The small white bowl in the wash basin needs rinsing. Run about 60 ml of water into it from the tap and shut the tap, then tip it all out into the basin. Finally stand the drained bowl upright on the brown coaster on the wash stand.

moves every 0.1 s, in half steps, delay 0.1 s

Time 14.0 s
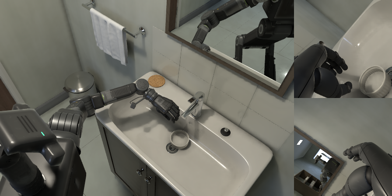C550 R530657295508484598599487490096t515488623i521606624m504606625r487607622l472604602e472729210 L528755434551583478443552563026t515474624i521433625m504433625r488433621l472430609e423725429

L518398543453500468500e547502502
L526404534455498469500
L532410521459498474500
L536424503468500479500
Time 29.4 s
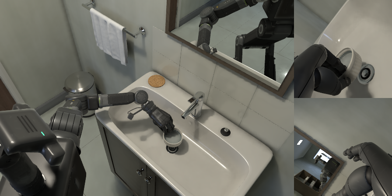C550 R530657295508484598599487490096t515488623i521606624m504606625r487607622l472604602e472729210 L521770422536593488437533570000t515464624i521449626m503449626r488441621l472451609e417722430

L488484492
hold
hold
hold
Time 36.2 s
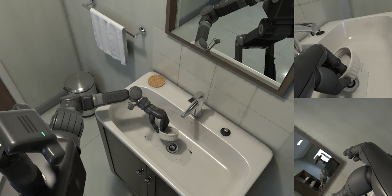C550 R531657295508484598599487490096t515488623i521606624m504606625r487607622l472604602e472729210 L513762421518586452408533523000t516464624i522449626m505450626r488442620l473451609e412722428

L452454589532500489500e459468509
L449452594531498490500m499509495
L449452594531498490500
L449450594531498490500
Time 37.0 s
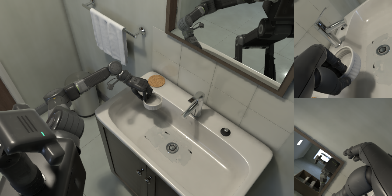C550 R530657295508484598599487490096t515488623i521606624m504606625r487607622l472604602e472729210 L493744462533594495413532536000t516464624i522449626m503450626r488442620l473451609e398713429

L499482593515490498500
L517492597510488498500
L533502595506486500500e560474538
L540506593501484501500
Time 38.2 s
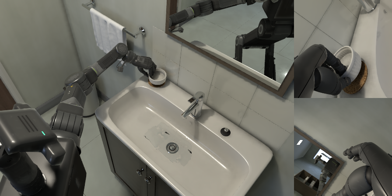C550 R530657295508484598599487490096t515488623i521606624m504606625r487607622l472604602e472729210 L502745500532594509407529523000t516464624i521449626m508450626r488441620l473451609e422703441

hold
L499498501499500499500
L496500504500500497500t504469486i498520491m499511494r500503499
L495504509498500496500
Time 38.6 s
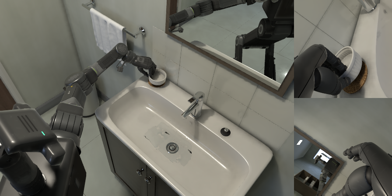C550 R530657295508485598599487489096t515488623i521606624m504606625r487607622l472604602e472729210 L502745500532594509407530523000t515463624i521449626m506449626r488440621l473451609e423703441

L492510509500502494500
L493516510
L493518507
L497516503
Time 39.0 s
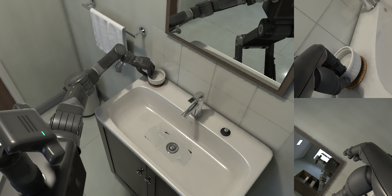C550 R530657295508485598599487489096t515488623i521606624m504606625r487607622l472604602e472729210 L501749503535593509408532524000t515464624i520449626m505450626r488442620l473451609e425704441

L499512499
L500506497t505468485i499519491
L500502497
hold
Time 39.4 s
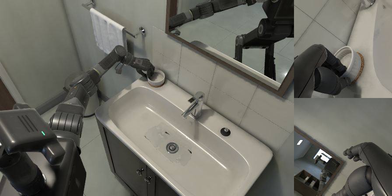C550 R530657295508484598599487490096t515488623i521606624m504606625r487607622l472604602e472729210 L500751503535593509408532524000t515464624i521449626m505450626r488442620l473451609e427705441

hold
Lt503477491i497514494m499508496
L500498497t501493498i499504499m500502499r500501500
L500496497t500501500i501500500m500499500r500499500l500499500
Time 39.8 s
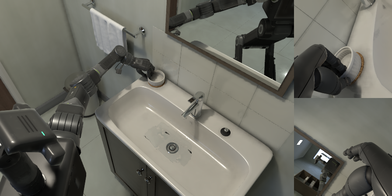C550 R530657295508484598599487489096t515488623i521606624m504606625r487607622l472604602e472729210 L500751503535593509408532524000t515464624i519448626m504449626r488442620l473451609e427705441

Lt501502500i503500500m501499500r500498500l500498500
L499494499t500502500i501499500m501498500r500497500l500497500
Lt500502500i501498500m501498500r500497500l500497500
L500490497t500505500i500492500m500492500r500493500l500494500
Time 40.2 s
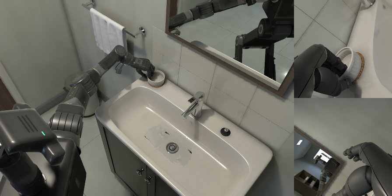C550 R530657295508485598599487490096t515488623i521606624m504606625r487607622l472604602e472729210 L500751503535593509408532524006t516467625i522446626m506447626r488439620l473449609e427704441

L500486497t500501500i500494499m499495499r500496501l499493500
L498470496t500505500i499492499m499492499r500492501l500488500
L494454495t500509499i499490499m499489499r500488501l500487500e476482505
L480438492t500514500i499486500m499486500r500484500l500484500e459478503
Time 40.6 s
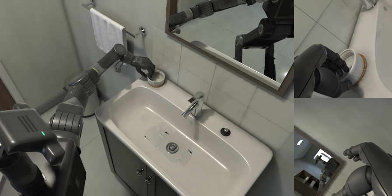C550 R530657295508484598599487490096t515488623i521606624m504606625r487607622l472604602e472729210 L500747503535593509408532524018t515471625i522438625m505439625r488431621l473438609e426704441

L463432488t500516500i500484500m499485500r500483500l500485501
L444428481t500515500i500484500m500484500r500484500l500483500
L431428478t500509500r500491500
L430434476500500500500t500503500m500494500r500498500l500493499
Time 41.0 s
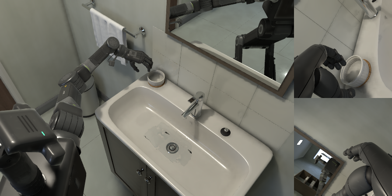C550 R530657295508484598599487490096t515488623i521606624m504606625r487607622l472604602e472729210 L489732500535593509408532524059t515491625i521417625m504418625r488409622l472415610e412701440

L435444479r500502500
L453460484r500504500l500499500
L473474488r500504500
L490486493r500504500
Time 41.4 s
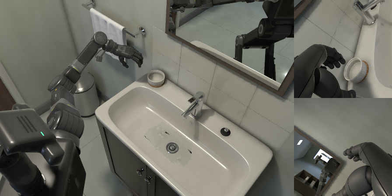C550 R530657295508484598599487490096t515488623i521606624m504606625r487607622l472604602e472730210 L479724497535593509408532524060t515491625i521416625m504416625r488412622l472413609e405702437

L498494496
hold
hold
hold
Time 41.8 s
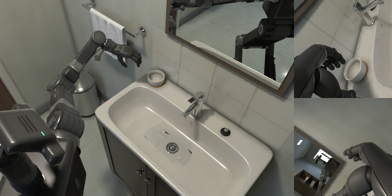C550 R530657295508484598599487490096t515488623i521606624m504606625r487607622l472604602e472730210 L479723497535593509408532524060t515491625i521416625m504416625r488415622l472413609e404702437

hold
hold
L504498498
hold
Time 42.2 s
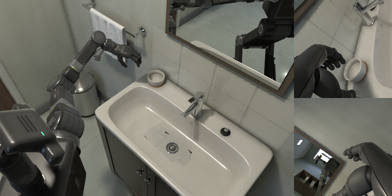C550 R530657295508484598599487490096t515488623i521606624m504606625r487607622l472604602e472730210 L479723497535593509408532524060t515491625i521416625m504416625r488415622l472413609e404702437

hold
hold
hold
hold
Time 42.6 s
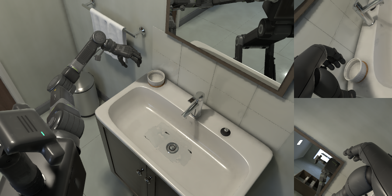C550 R530657295508484598599487490096t515488623i521606624m504606625r487607622l472604602e472730210 L479723497535593509408532524060t515491625i521416625m504416625r488415622l472413609e404702437

hold
hold
hold
hold
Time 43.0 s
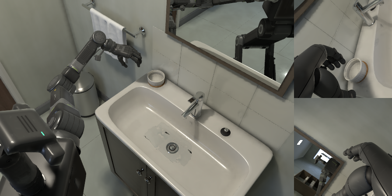C550 R530657295508484598599487489096t515488623i521606624m504606625r487607622l472604602e472730210 L479723497535593509408532524060t515491625i521416625m504416625r488415622l472413609e404702437

hold
hold
hold
hold
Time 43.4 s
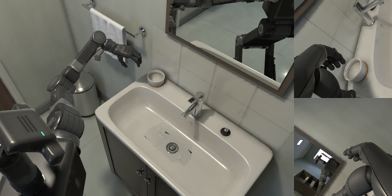C550 R530657295508484598599487490096t515488623i521606624m504606625r487607622l472604602e472730210 L479723497535593509408532524060t515491625i521416625m504416625r488415622l472413609e404702437

hold
hold
hold
hold
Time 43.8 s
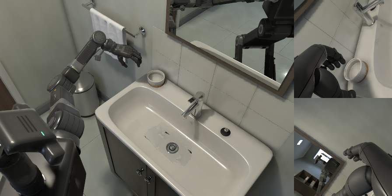C550 R530657295508484598599487489096t515488623i521606624m504606625r487607622l472604602e472730210 L479723497535593509408532524060t515491625i521416625m504416625r488415622l472413609e404702437

done
